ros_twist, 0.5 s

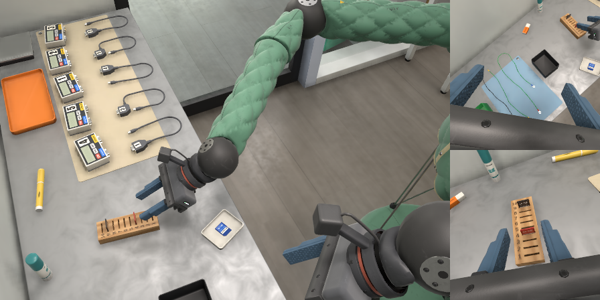R 809 469 77, 67 50 -55, 59 -80 0, 45. L 471 656 372, 66 17 -73, -9 -95 -30, 110. Camera 472 851 892, 21 -57 -79, -94 -35 0

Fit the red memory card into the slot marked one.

right_twist: {linear: {x: 0.028, y: 0.022, z: -0.047}, angular: {x: 0.00, y: -0.01, z: -0.02}}
right_gripper: {position: 0.036}
left_twist: {linear: {x: 0.000, y: 0.000, z: 0.000}, angular: {x: 0.00, y: 0.00, z: 0.00}}
left_gripper: {position: 0.110}
